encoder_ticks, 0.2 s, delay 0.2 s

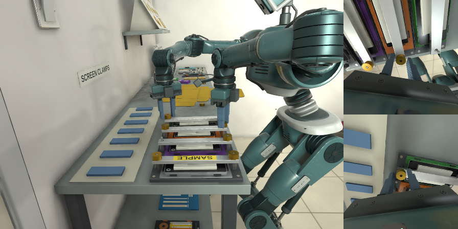R joints 97 -5 -98 62 -79 86 139, 493 85 55, 0 0 -100, -95 -30 0, 33. L joints 116 59 -114 137 -82 79 -138, 308 202 55, 0 -1 -100, -55 -84 1, 33. Torso joints 294. Base. Camera 487 897 343, -1 -94 -34, -100 4 -7
3157,1987,929,2751,1150,3025,3627,33,3368,2716,753,3609,1119,2948,475,33,294,0,0,2048

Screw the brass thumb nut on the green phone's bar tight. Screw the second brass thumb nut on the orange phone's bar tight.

3142,1990,957,2751,1124,3043,2997,33,3400,2710,721,3608,1131,2933,1104,33,294,0,0,2048
